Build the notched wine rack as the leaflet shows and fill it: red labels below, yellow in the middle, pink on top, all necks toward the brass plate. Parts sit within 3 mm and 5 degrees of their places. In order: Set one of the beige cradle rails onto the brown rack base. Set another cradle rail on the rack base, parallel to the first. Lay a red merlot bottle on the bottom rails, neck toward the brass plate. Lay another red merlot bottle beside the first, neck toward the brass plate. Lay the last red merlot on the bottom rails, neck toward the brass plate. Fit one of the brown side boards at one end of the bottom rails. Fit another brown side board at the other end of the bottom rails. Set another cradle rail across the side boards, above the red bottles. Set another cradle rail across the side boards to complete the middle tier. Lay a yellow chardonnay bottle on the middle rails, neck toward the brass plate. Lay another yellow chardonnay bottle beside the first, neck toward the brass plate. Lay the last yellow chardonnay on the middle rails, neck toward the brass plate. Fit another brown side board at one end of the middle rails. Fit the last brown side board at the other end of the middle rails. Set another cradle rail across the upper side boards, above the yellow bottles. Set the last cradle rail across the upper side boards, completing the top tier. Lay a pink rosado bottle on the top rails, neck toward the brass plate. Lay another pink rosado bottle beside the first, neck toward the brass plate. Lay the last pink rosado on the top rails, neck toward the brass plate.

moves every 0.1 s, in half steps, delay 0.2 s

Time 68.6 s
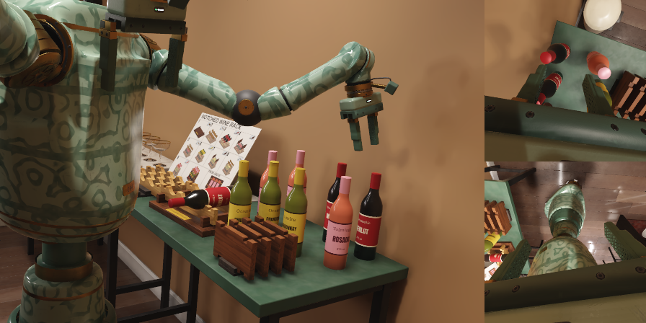C511 R462510440493599514437507423110e419479382 L582545566524597496425516435056e505526568

L481534589491502513500
L484528573492502512500
L489520550494502508500
L494510530497500505500
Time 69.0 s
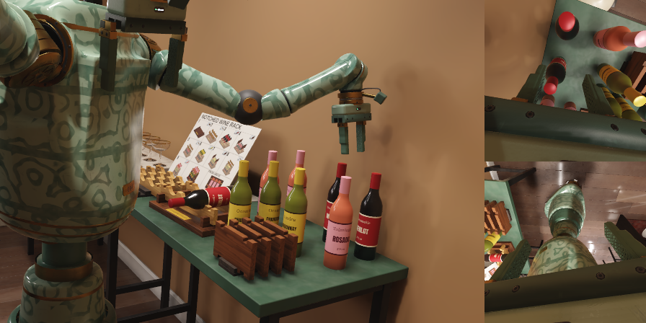C511 R462510441493599514437507423110e419479382 L578553585515598488423503436056e505526579

L496504513
L497500505
L499500502500500500500
L500498500
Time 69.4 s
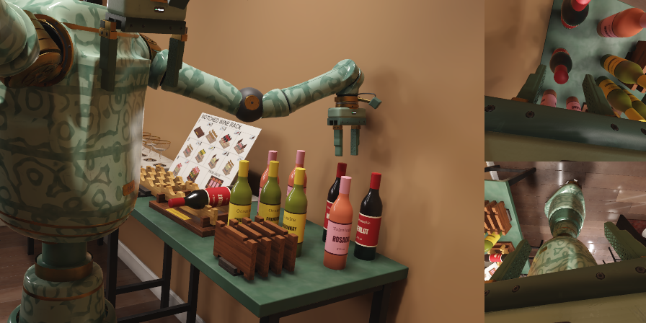C511 R462510440493599514437507423110e419479382 L577555591511598486423499436056e505526582

hold
L498500499
L499510502
L500522504500498500500
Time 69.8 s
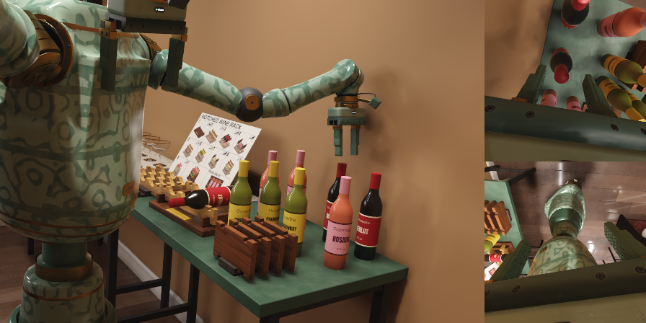C511 R462510440493599514437507423110e419479382 L577555591511598486423499436056e505526582

L501540507
L499558506500498500500
L498566504
L499564502
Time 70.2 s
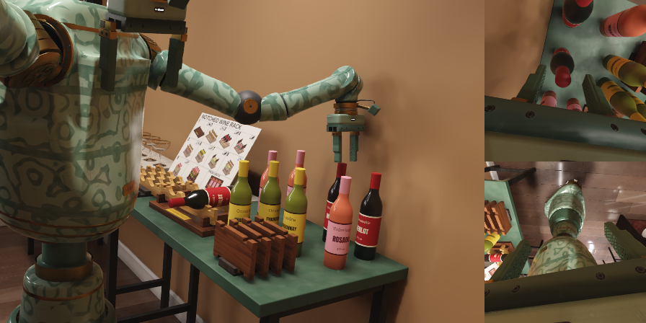C511 R462510440493599514437507423110e419479382 L577563592511598486424499435056e504529584

L499550502
L497532501
L498514499
hold
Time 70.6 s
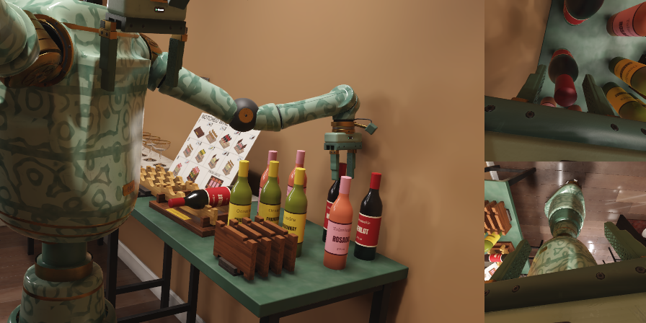C511 R462510441493599514437507423110e419479382 L577574592511598486424499435056e502534586

hold
L500498500498498499460
L500500500498500499460
L500500500500500500460
L500498500500500500471
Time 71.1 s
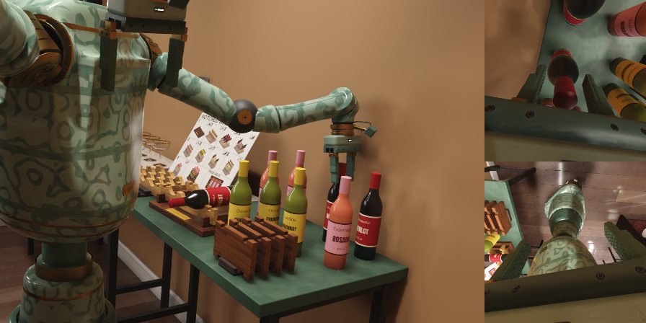C511 R462510440493599514437507423110e419479382 L577574592512598485424499435042e501534586

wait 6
L500500500
hold
hold
hold
